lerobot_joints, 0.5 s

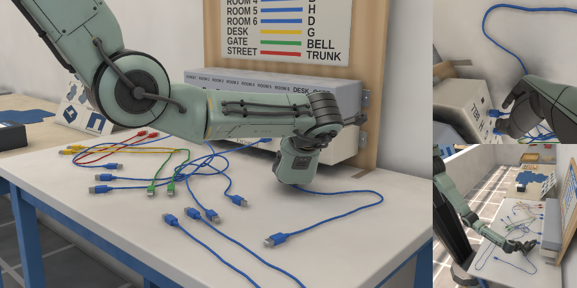R joints 8 26 57 51 -71 101, 740 119 65, 49 87 -3, -7 1 -100, 14, tips 20 33 149, 21 80 150, 8 52 89, -14 48 80. Torso joints 757. Base. Camera 50 -609 366, 53 80 -27, 83 -56 -2
{"j1.pos": 7.7, "j2.pos": 25.9, "j3.pos": 57.3, "j4.pos": 51.4, "j5.pos": -71.4, "j6.pos": 101.3, "grip.pos": 12, "thumb_x.pos": 19.8, "thumb_y.pos": 33.3, "thumb_z.pos": 148.7, "index_x.pos": 20.9, "index_y.pos": 79.7, "index_z.pos": 149.8, "middle_x.pos": 7.9, "middle_y.pos": 52.5, "middle_z.pos": 89.3, "ring_x.pos": -13.5, "ring_y.pos": 48.4, "ring_z.pos": 79.7, "t1.pos": 757.5, "forward.pos": 0.0, "left.pos": 0.0, "turn_left.pos": 0.0}

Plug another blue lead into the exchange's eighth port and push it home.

{"j1.pos": 7.7, "j2.pos": 25.9, "j3.pos": 57.4, "j4.pos": 51.4, "j5.pos": -71.4, "j6.pos": 101.3, "grip.pos": 2, "thumb_x.pos": 18.9, "thumb_y.pos": 41.9, "thumb_z.pos": 148.7, "index_x.pos": 21.0, "index_y.pos": 72.2, "index_z.pos": 149.9, "middle_x.pos": 7.9, "middle_y.pos": 52.5, "middle_z.pos": 89.1, "ring_x.pos": -13.5, "ring_y.pos": 48.2, "ring_z.pos": 79.4, "t1.pos": 757.5, "forward.pos": 0.0, "left.pos": 0.0, "turn_left.pos": 0.0}
